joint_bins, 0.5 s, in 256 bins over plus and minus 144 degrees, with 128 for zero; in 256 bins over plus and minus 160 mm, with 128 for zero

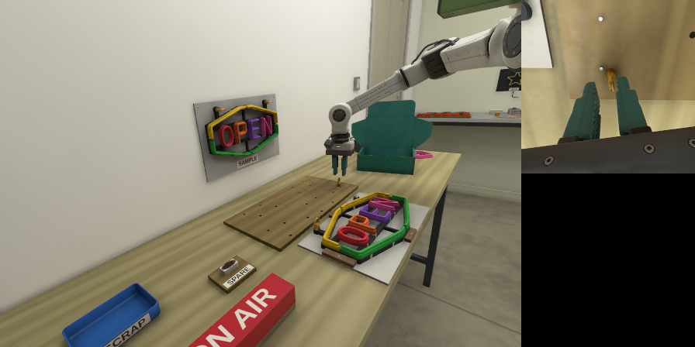R joints 64 91 -117 84 -85 63 -82, 792 -197 61, -1 0 -100, 98 18 -1, 22. Torso joints 512. Base. Camera 391 653 396, 66 -67 -33, -73 -68 -9

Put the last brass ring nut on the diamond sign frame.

128 128 128 128 128 128 128 61 128 128 128 128
